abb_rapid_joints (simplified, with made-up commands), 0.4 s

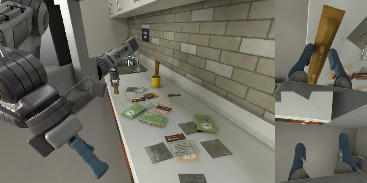R joints 170 -18 -55 124 -57 -32 117, 344 -318 313, 48 10 -87, 74 -58 34, 72. L joints 127 50 -104 118 -63 -9 -146, -37 532 85, -4 7 -100, 88 48 0, 31. Torso joints 541. Base. Camera 488 -474 531, -29 86 -42, 95 30 -4
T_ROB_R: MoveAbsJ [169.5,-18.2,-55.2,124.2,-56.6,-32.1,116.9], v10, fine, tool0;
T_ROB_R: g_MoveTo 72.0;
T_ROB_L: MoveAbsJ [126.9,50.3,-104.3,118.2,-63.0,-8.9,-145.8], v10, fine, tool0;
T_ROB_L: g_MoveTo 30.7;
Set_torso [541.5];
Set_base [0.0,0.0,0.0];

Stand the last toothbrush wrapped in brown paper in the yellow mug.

T_ROB_L: MoveAbsJ [124.2,35.9,-107.8,123.5,-63.2,-6.3,-143.0], v150, fine, tool0;
T_ROB_L: g_MoveTo 26.9;
Set_base [-0.1,0.1,0.0];
